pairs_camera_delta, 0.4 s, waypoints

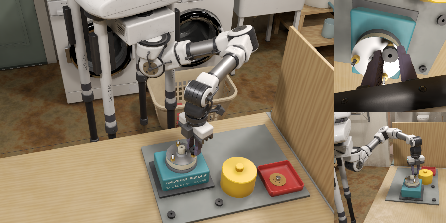R 86 119 1334, -1 76 65, 62 51 -60, 24. Base. Camera 1110, 0 -76 -65

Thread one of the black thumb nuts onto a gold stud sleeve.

position x=+0 y=+7 z=+6 rotation rx=-0.2 ry=+0.4 rz=+0.0 grip=-14 | base forward=+0 left=-1 turn_left=+0.0
